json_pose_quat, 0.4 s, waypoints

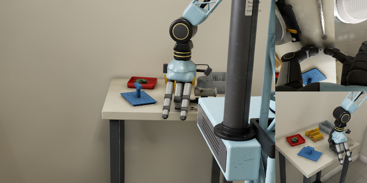R 574 206 865, 1 0 -100, -94 33 0, 14, tips 0 -20 158, 30 125 157, 0 17 160, -30 121 160. Camera -935 483 1426, 95 -8 -31, -8 -100 1
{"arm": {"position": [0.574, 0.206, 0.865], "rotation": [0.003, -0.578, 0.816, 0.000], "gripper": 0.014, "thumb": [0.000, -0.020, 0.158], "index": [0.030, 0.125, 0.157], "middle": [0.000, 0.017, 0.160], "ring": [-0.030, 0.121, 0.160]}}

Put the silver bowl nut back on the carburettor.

{"arm": {"position": [0.574, 0.206, 0.866], "gripper": 0.000, "thumb": [0.000, -0.014, 0.158], "index": [0.030, 0.124, 0.156], "middle": [0.000, 0.009, 0.160], "ring": [-0.030, 0.125, 0.156]}}
